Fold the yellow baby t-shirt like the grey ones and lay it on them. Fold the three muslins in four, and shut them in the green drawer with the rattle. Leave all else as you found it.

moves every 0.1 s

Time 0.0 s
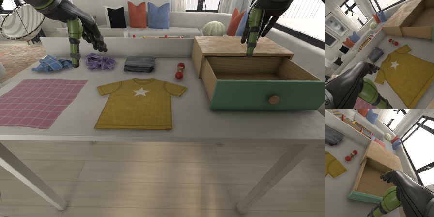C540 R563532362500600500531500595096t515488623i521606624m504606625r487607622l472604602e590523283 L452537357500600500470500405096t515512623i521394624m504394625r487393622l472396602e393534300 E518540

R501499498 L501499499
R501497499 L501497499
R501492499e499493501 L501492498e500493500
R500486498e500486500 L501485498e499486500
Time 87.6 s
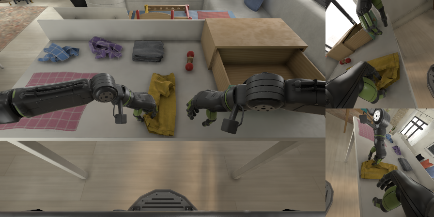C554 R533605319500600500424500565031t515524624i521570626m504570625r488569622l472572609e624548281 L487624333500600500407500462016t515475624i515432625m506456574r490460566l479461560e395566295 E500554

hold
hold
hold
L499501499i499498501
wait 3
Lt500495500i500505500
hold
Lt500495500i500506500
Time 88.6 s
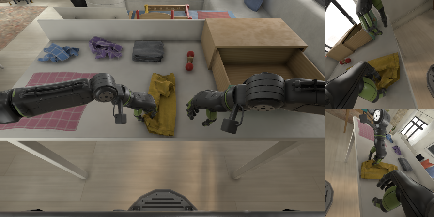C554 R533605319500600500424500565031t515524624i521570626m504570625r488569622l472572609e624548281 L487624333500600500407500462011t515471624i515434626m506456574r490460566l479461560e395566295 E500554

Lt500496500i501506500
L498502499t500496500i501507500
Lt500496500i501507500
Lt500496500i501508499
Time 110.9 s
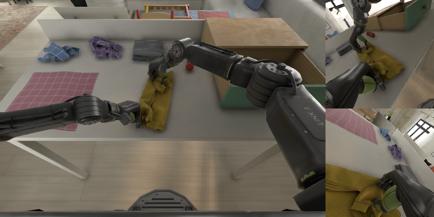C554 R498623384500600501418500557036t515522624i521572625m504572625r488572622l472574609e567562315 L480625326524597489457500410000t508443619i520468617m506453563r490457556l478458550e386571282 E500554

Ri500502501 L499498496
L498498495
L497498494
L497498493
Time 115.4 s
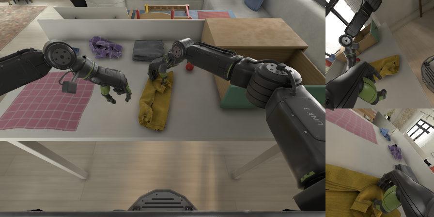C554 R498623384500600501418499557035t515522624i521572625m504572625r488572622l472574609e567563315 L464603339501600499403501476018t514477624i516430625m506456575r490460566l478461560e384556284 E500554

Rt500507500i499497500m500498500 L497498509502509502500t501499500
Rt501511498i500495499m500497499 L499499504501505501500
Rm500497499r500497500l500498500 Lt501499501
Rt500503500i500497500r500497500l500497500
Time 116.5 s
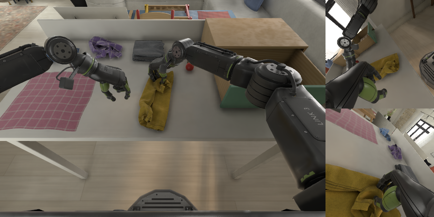C554 R498624384500600501418499557024t515528623i521567625m504568625r488563622l472565609e567563315 L463603341501600500402501483017t517475625i515429626m506457575r490460566l478461560e386556286 E500554

Lt549460480i503447488m498455550r497482543l498496524
Rt500500501i500499500r500499500l500499500 Lt540445464i508443477m498410536r494433551l489466544
Rm500498500 Lt506441456i509458475m500401498r493400520l485428529
Rr500498500 L501499499t489457466i507482486m500436476r495421491l483422498
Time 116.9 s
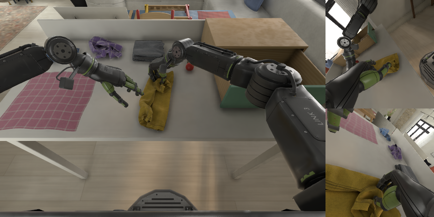C554 R498623384500600501418499557024t515528624i521566625m504567625r488562622l472564609e567563315 L463603341501600500402501483034t570418591i522366606m504372621r484397621l472426604e386556286 E500554

Rt500501499i500499500m500497499l500498500 Lt488479483i505493493m500476482r499464482l488452481
Ri500499500r500498500 Lt494494496i503496495m500493493r500490492
Rm500498500 Lt497499501r500494494
Lm500499499r499495495
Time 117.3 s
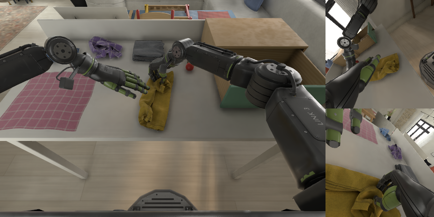C554 R498624384500600501418500557021t515529624i521565625m504565625r488560622l472562609e567563315 L463603341501600500402501483029t558397574i527358598m504347602r483360602l460378586e386556286 E500554

Lr500496496
Rt500500501 Lt501500500r500498498
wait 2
Lt499500500
Rr500499500l501499500 Lt498499500
hold
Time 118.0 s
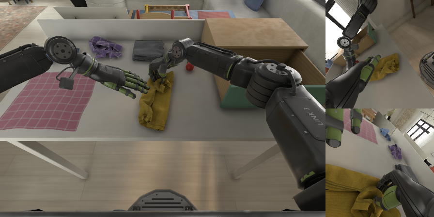C554 R498623384500600501418500557021t515529624i521565625m504565625r488560622l472562609e567563315 L463603341501600500402501483030t557397574i527357597m504346602r483355597l460378585e386556286 E500554

Lt499500500
hold
Lt499500500
hold
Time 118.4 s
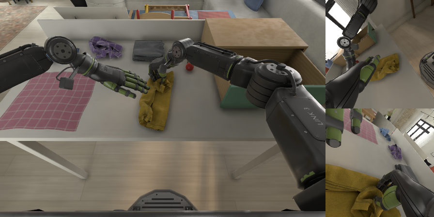C554 R498623384500600501418500557021t515529624i521565625m504565625r488559622l473561609e567563315 L463603341501600500402501483030t556397574i527357597m504346602r483355597l460378585e386556286 E500554

Lt500499500
hold
hold
Lt501500500
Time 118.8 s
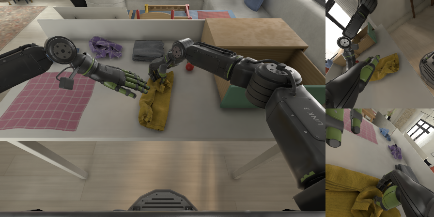C554 R498623384500600501418500557021t515529624i521565625m504565625r488559622l473561609e567563315 L463603341501600500402501483030t556396574i527357597m504346602r483355597l460378585e386556286 E500554

Lt499500500
L503502502500501499500t499500500
L506506507501502496500t499500500
L511511512501503492500
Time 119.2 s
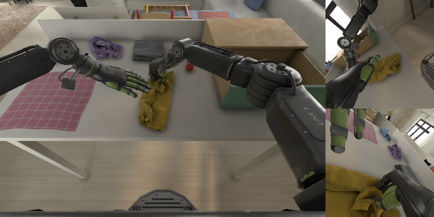C554 R498623384500600501418500557021t515529624i521565625m504565625r488559622l473561609e567563315 L465605343505600501401505485030t556396574i527357597m504346602r483355597l460378585e387558287 E500554

L514516516501505489500t498499500
L514521517501506487500t501500500
L513522515501506486500
L511523513501506487500t501500500
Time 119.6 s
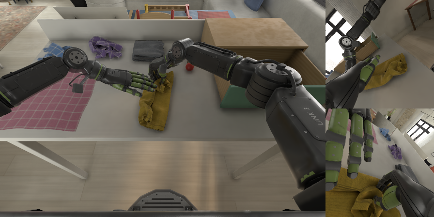C554 R498623384500600501418500557021t515529624i521565625m504565625r488559622l473561609e567563315 L471614350525597500403525494030t557396574i527357597m504346602r483355597l460378585e392567290 E500554

L509524511501506487500t499500500
L506525507501506487500t501500500
L504526504501506487500t498499500e517524503
L502527502501504490500t495498500e515520502
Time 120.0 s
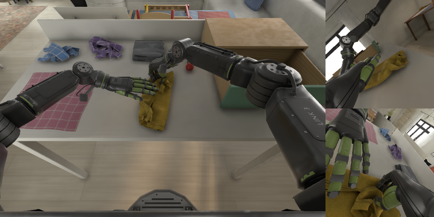C554 R498623384500600501418500557021t515529624i521565625m504565625r488559622l473561609e567563315 L474625354543590498410543502030t556396574i527357597m504346602r482355597l460378585e399578292 E500554

L501527500t497499500
L501524499
L501518499t502501500
L501511499
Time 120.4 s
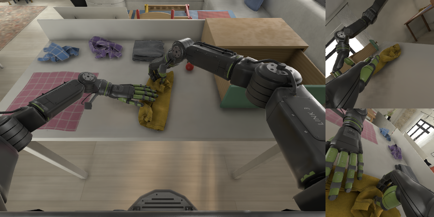C554 R498623384500600501418500557021t515529624i521565625m504565625r488559622l473561609e567562315 L474635354545589498411545503029t554396574i527357597m504346602r482355597l460378585e403584292 E500554

hold
hold
hold
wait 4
L501500499
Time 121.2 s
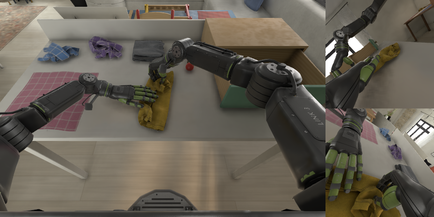C554 R498623384500600501418500557021t515529624i521565625m504565625r488559622l473561609e567562315 L474635354545589498411545503030t555396574i527357597m504346602r483355597l460378585e404585292 E500554

L501504499501501499500
L501506499
L501504499
L502501500
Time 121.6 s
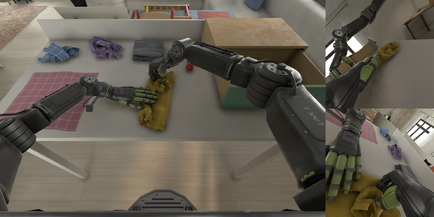C554 R498623384500600501418500557021t515529624i521565625m504565625r488559622l473561609e567562315 L474637354546589499411546504030t555396574i527357597m504346602r483355597l460378585e405586292 E500554

hold
L501500499
hold
L501501499
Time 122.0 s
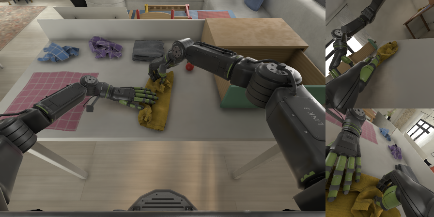C554 R498623384500600501418500557021t515529624i521565625m504565625r488559622l473561609e567562315 L474638354546589499411546504030t555396574i527357597m504346602r482355597l460378585e405586292 E500554

hold
L501500499
hold
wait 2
L501499497
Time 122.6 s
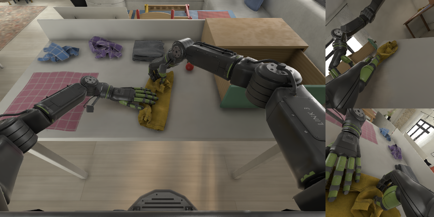C554 R498623384500600501418500557021t515529624i521565625m504565625r488559622l473561609e567562315 L474638354546589499411546504030t555396574i527357597m504346602r482355597l460378585e405586292 E500554

L500500495
L499500492
L499499489
L500499488
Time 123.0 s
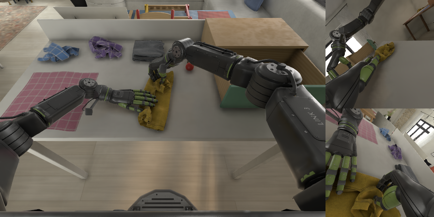C554 R498623384500600501418500557021t515529624i521565625m504565625r488559622l473561609e567562315 L474639351546589499411546504030t555396574i527357597m504346602r482355597l460378585e403587290 E500554

L499499488
L499500488
L499500488
L500499488
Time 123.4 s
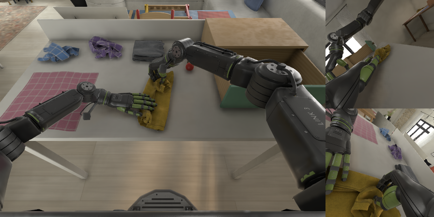C554 R498623384500600501418500557021t515529624i521565625m504565625r488559622l473561609e567562315 L473639346546589499411546504029t555396574i527357597m504346602r482355597l460378585e399587286 E500554

L499499488
L500500488
L500500488
L500500488
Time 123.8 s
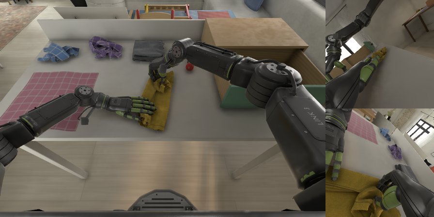C554 R498623384500600501418500557021t515529624i521565625m504565625r488559622l473561609e567562315 L473639341545589499411545504030t555396574i527357597m504346602r482355597l460378585e396587283 E500554

L499500488
L499499488
L500500488
L500500488
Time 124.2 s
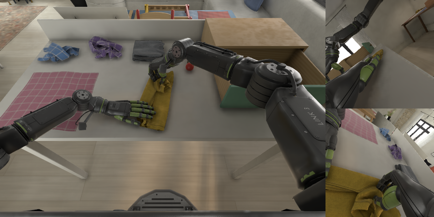C554 R498623384500600501418500557021t515529624i521565625m504565625r488559622l473561609e567563315 L472640336545589499411545504030t555396574i526357596m504346602r482355597l460378585e393587279 E500554

L500500488
L500500488
L499500488
L500500488
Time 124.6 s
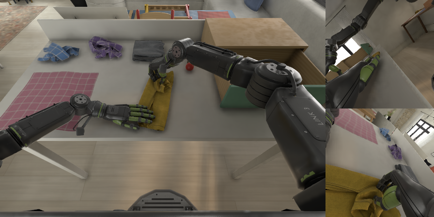C554 R498623384500600501418500557021t515529624i521565625m504565625r488559622l473561609e567563315 L472640332546589499411546504030t555396574i526357596m504346602r482355597l460378585e391587276 E500554

L500500488
L500500488
L500500488i501500501
L500500488i500500501
